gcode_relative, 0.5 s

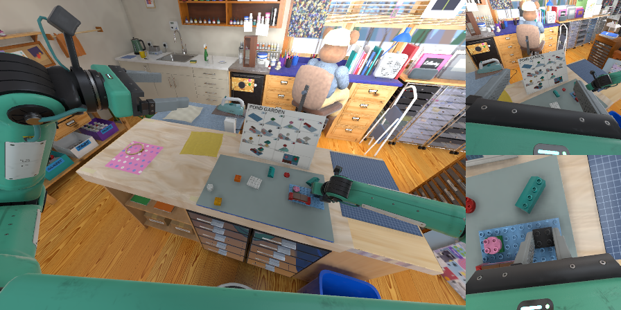R 566 -376 42, 47 -13 -88, -26 -97 1, 31. L 485 169 552, 72 -65 -26, -69 -70 -17, 110. Base. Camera 137 4 696, 71 4 -70, 6 -100 0

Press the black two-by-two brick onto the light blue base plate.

T1 G91 G1 X0.0 Y0.3 Z-12.4 A0.0 B0.0 C0.0 S0.3
T2 G91 G1 X-0.4 Y0.1 Z0.1
